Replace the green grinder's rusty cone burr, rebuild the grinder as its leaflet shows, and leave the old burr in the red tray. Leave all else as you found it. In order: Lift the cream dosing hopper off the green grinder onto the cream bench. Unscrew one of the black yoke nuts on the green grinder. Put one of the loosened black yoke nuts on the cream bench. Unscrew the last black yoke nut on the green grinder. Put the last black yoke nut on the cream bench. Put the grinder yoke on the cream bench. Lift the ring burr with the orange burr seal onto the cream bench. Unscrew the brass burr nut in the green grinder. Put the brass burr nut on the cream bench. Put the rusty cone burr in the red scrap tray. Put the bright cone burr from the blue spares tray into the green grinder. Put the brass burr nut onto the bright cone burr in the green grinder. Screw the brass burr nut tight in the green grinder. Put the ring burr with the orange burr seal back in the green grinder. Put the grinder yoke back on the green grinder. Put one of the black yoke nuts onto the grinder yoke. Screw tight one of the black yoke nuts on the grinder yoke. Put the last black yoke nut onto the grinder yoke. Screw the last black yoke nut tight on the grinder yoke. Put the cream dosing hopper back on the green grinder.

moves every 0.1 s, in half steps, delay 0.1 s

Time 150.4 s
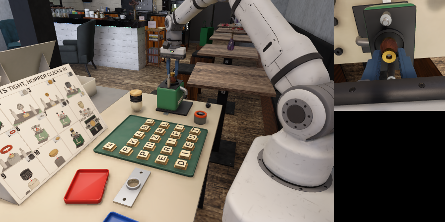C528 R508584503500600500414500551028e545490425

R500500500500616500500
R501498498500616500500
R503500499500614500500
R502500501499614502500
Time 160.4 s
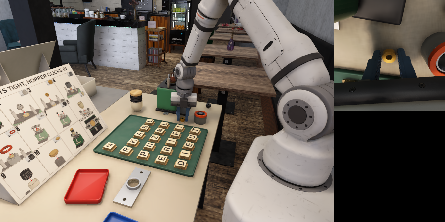C528 R520626466500600500600500493036e543488422

hold
hold
R500496500
R500484500
R500466500
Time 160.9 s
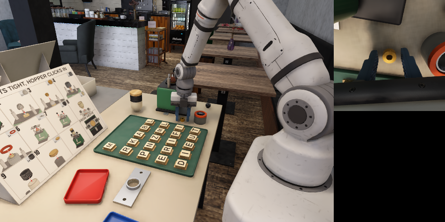C528 R520625466500600500600500493038e544487422

R499438502
R498416508
R496404518502494501500
R492402527500488500512
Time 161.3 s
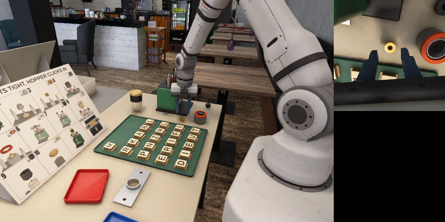C528 R520610467500600500600500493038e548478414

R489404532498484499500
R488406539500484500500
R488408543500484500500
R486412549500480500500
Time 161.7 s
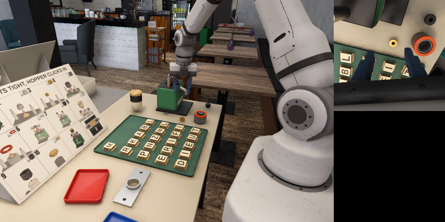C528 R517589475500600500600500505050e551473409

R479428563501474498500
R474448578501468498500
R471476590500460500500
R473504591500460500500
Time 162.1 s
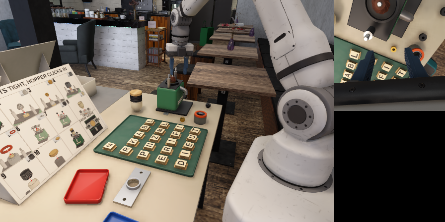C528 R512575490500600500596500526050e549479416

R478538569500472500500
R487558542500486500500
R493556519
R499546506
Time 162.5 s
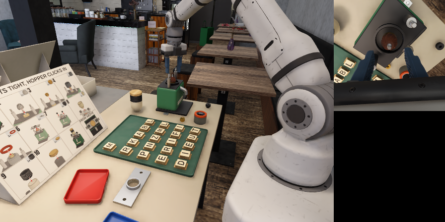C528 R508583503500600499590500543050e545490426

R500538500502500501500
R501532498
R501518498
hold
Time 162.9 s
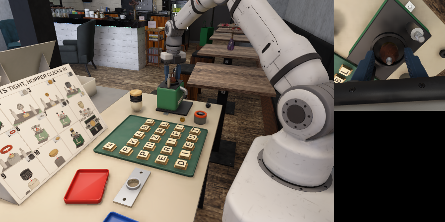C528 R508591503500600500590500544050e545493427

hold
hold
R500500500500500500473
hold
hold
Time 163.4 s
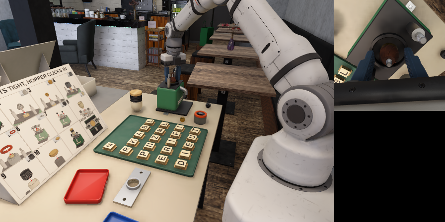C528 R508591503500600500590500543047e545492427

hold
hold
hold
hold
R500490500
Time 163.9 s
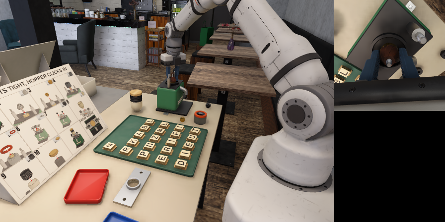C528 R508591503500600500590500543032e545492427

R500474500
R500458500
R501450498
R497444492
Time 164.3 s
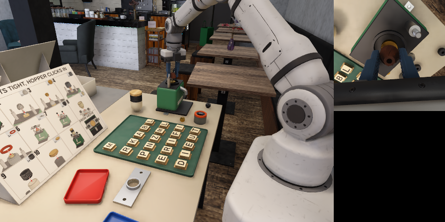C528 R508584503500600500590500543032e546490425

R490438480500498500500
R478450452500494500500
R465476424500490500500
R458496407500488500500
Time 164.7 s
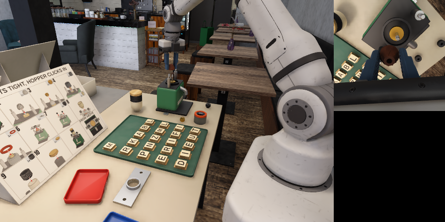C528 R504574493500600501588500547032e545481417

R457502404498488499500
R458510405498488499500
R458520407500488500500
R458526407499488502500
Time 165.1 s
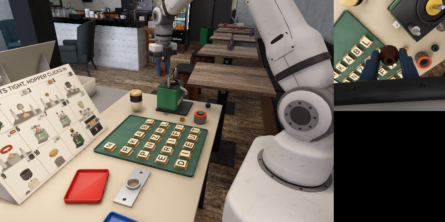C528 R494577472500600501583499555032e542474405

R458528407499488502500
R459528408498488499500
R459526408498488499500
R457528409500488500500
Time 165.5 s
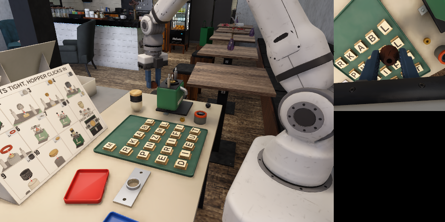C528 R485583452500600500578500562032e538471397

R459528410499488502500
R459526408499490502500
R459526408500490500500
R458528407500488500500
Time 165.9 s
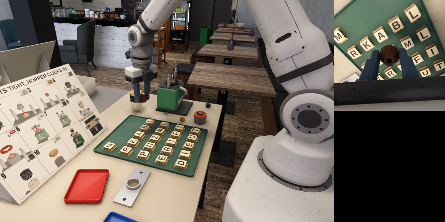C528 R476589432500600501573499569032e533470389

R458528407497488501500
R459528408497488501500
R459528410500488500500
R458528407500488500500
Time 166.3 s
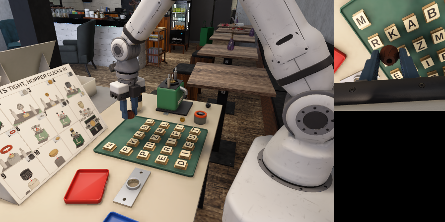C528 R467596412500600500566500575032e526472381

R458526407499488502500
R459526408499488502500
R459528408498488499500
R457528409498488499500
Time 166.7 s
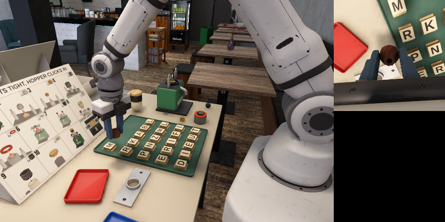C528 R458602391500600500559500581032e518475373

R457528409499490502500
R460526411499490502500
R464524417499490502500
R472520434500492500500
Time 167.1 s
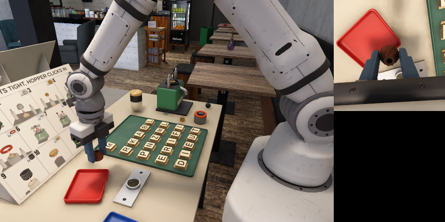C528 R449608372500600500552500585032e511480363

R477512454500494500500
R488506474498496499500
R496502489
hold
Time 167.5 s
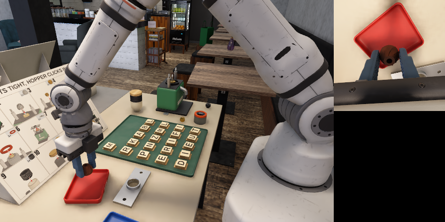C528 R446610365500600500549500587032e508482360

hold
R500500500
R499512502
R500526500
R500542500
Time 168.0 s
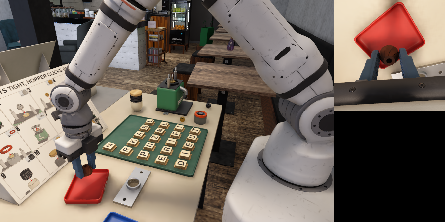C528 R446612365500600500549500587032e506484360

R500550500
R502546501
R502534501
R500524500
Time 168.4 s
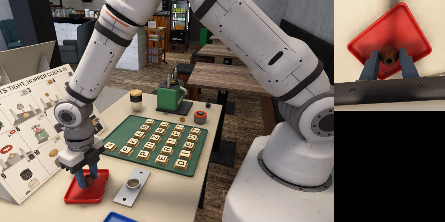C528 R446622365501600500549500587032e502490360

R500520500
R500512500
hold
hold
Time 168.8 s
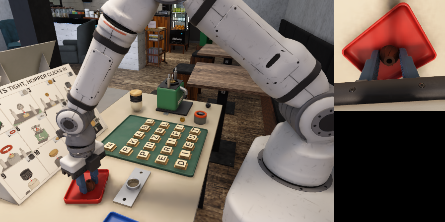C528 R446625365500600500549500587032e500491361

R500500500
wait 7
R500500500500500500518
hold
hold
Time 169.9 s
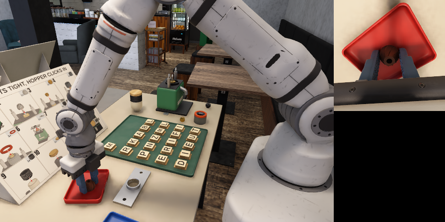C528 R446625365500600500549500587032e500491361

hold
hold
hold
R500496500
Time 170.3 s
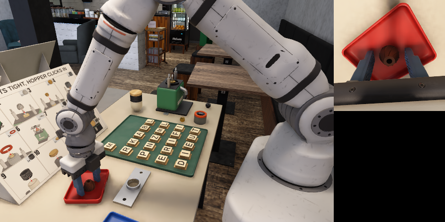C528 R446625365500600500549500587050e500491361

R500486500
R504474497
R511460485
R521454470500496500500
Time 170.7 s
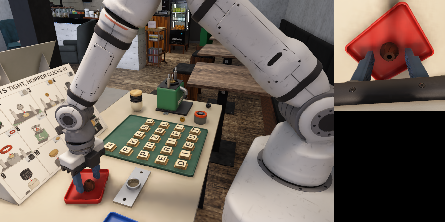C528 R447620364500600500550500587050e504487360

R534464446500486500500
R547480427500478500500
R554490419500478500500
R554492419500480500500
